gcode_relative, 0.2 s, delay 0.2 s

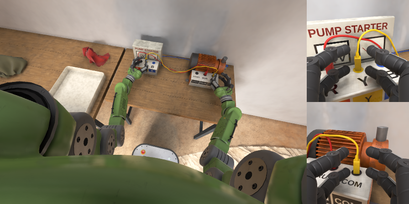R 658 -280 118, 96 27 -2, 27 -96 5, 24, tips 19 -20 146, 18 20 147, -18 20 146, -18 -21 147. L 684 216 110, 96 -27 2, -27 -96 -8, 23, tips 18 20 146, 18 -19 147, -18 -20 147, -18 20 147. Base. Camera 102 13 761, 41 9 -91, 22 -98 0

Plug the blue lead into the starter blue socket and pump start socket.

T1 G91 G1 X-7.3 Y-31.8 Z12.4 A-2.1 B5.4 C6.9 S25.9
T2 G91 G1 X-15.0 Y41.8 Z14.5 A2.1 B6.1 C-6.9 S26.2
